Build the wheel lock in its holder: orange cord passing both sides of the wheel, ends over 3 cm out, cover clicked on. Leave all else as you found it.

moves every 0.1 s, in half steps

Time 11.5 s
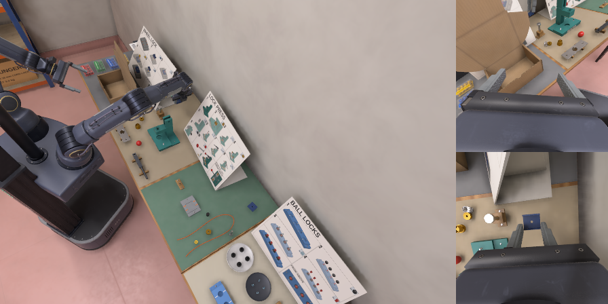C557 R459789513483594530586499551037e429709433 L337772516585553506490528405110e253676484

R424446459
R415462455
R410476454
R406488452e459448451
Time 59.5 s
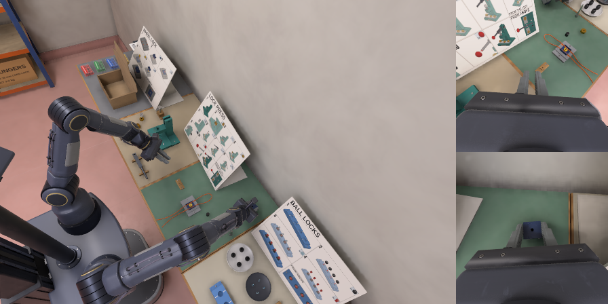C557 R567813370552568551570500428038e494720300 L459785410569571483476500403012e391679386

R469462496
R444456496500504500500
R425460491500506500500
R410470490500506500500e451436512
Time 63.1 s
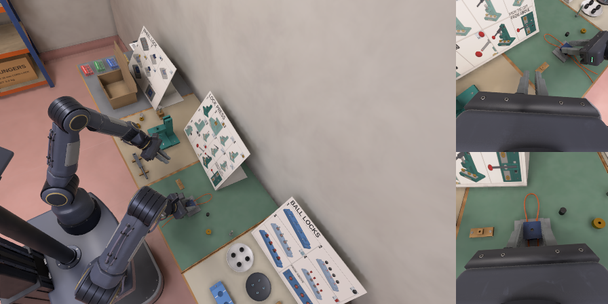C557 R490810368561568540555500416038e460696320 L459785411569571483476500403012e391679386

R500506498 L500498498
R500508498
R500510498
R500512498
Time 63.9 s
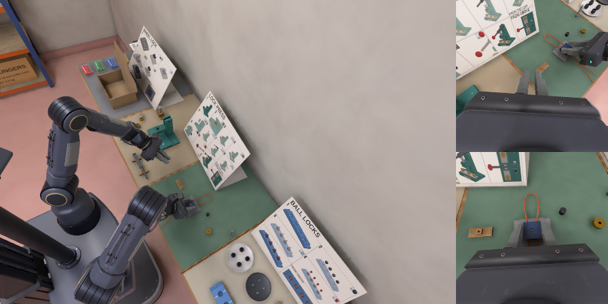C557 R490810368562568540555499416038e460696321 L459785411569571483476500403012e391679386

hold
R500500498
R500504498
R500506498
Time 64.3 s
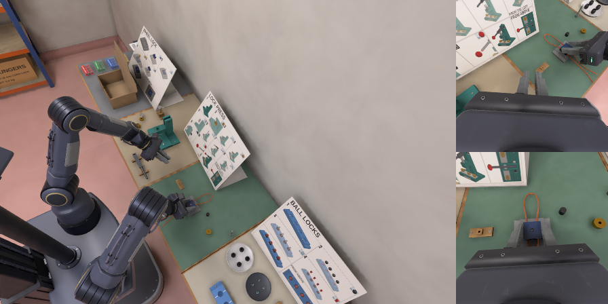C557 R490810368561568540555500416038e460696320 L459785411569571483476500403012e391679386

R499508496
R499512496
hold
hold
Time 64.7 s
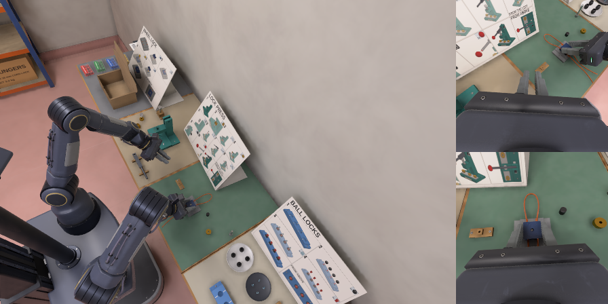C557 R490810368562567541555501416038e461697320 L459785410569571483476500403012e391679386

hold
hold
R498502498
R498494498e486492501
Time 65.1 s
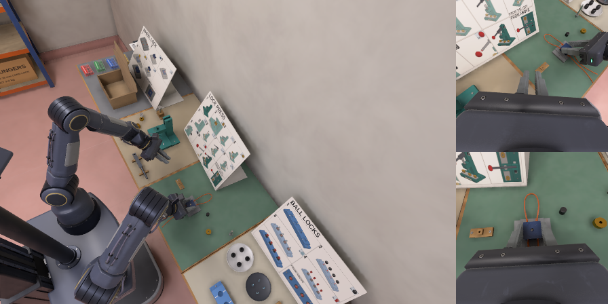C557 R490810368561568541555501416038e461696320 L459785411569571483476500403012e391679386

R498496498
R498500498
R500504498
R500504498
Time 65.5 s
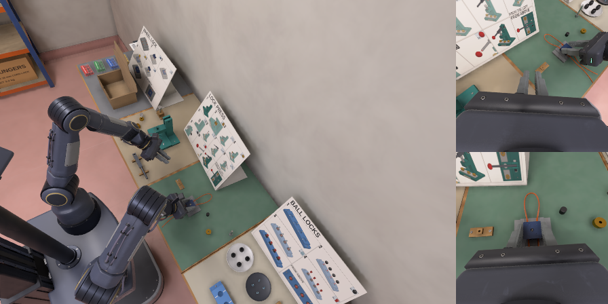C557 R490811368561568540555500416038e460696321 L459785411569571483476500403012e391679386

R500506498
R498506498
hold
R498504498
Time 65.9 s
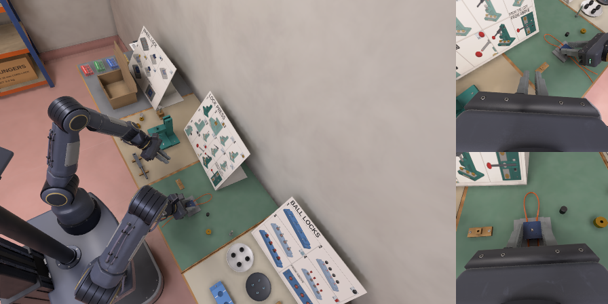C557 R490811368562568540555500416038e460697321 L459785410569571483476500403012e391679386

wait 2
R500508498
R500512498
R500516498
R498520498
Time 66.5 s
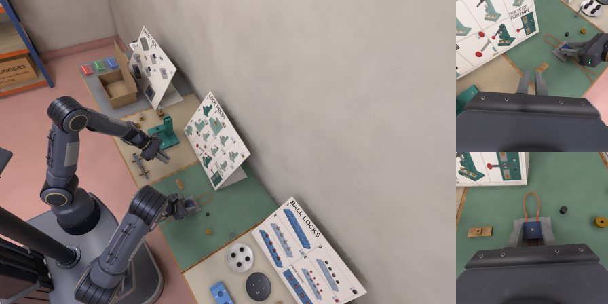C557 R490812368562567540555500416038e460698322 L459785410569570483476500403012e391679386

hold
R498516498
R498510498
R498504498
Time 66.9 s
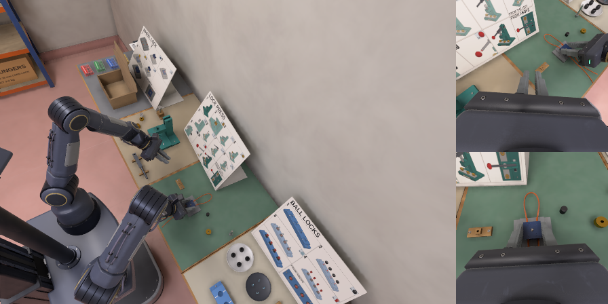C557 R490812368562567540555500416038e460698322 L459785410569571483476500403012e392679386

hold
hold
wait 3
R498504498500500502513
hold
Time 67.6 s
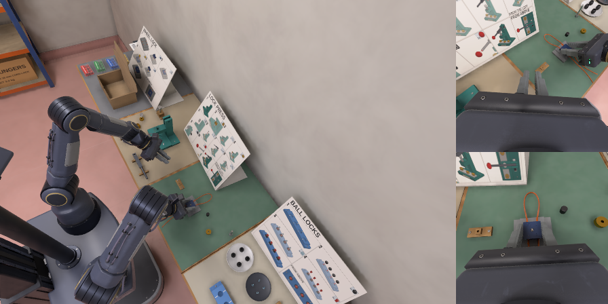C557 R490812368562567540554500416038e460697322 L459785411569571483476500403012e391679386

hold
hold
hold
R500498498
hold
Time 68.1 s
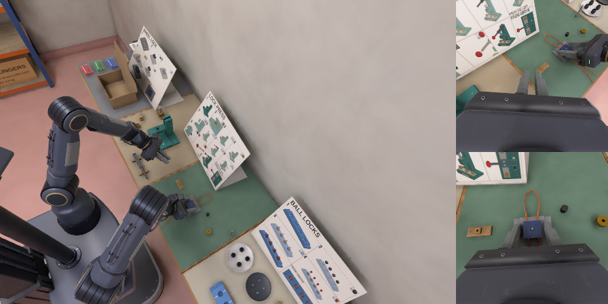C557 R490812368561568540555500416051e461698322 L459785411569571483476500403012e391679386

hold
hold
R500492498
R497486496500500500529
R488474492
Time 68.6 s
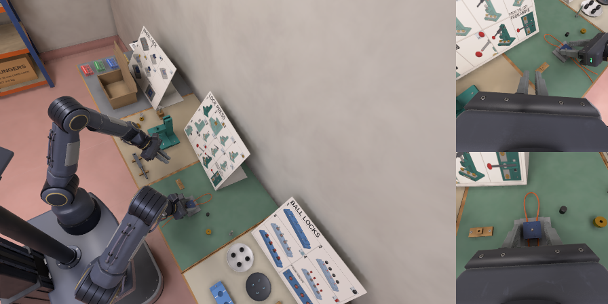C557 R490810368561568540555500416051e460696321 L459785411569571483476500403012e391679386

R478464484
R464454475
R452448467e458452464
R445448463
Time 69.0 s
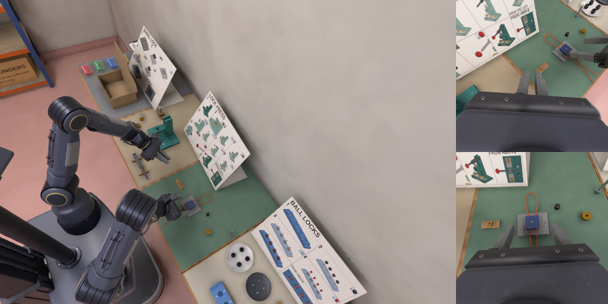C557 R481800362561568540555500416080e454688314 L459785411569571483476500403012e391679386

R443446461
R445450465
R450456468
R462468473
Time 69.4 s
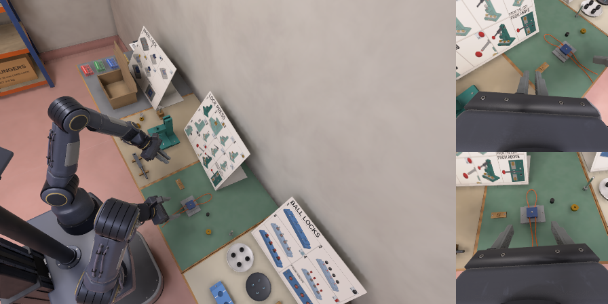C557 R470790355561568540555500416080e445679303 L459785410569571483476500403012e391679386

R478480482
R488490492
hold
hold
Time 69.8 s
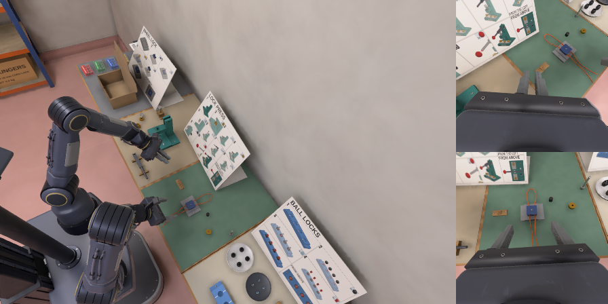C557 R468789353561568540555500416080e443677300 L459785411569571483476500403012e391679386

hold
hold
hold
hold
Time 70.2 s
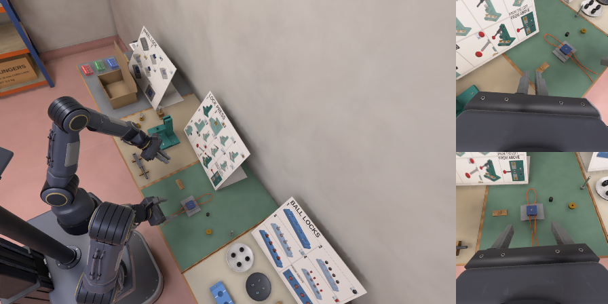C557 R468789353561568540555500416080e443677300 L459785411569571483476500403012e391679386

hold
hold
hold
hold
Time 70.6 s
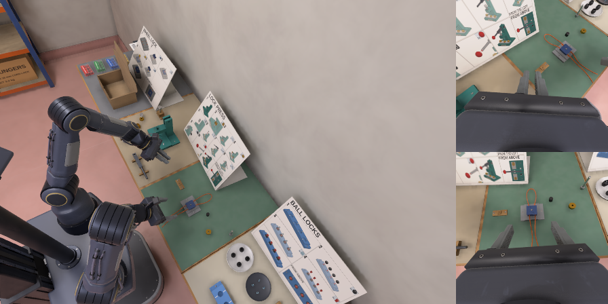C557 R468789353561568540555500416080e443677300 L459785411569571483476500403012e391679386

done
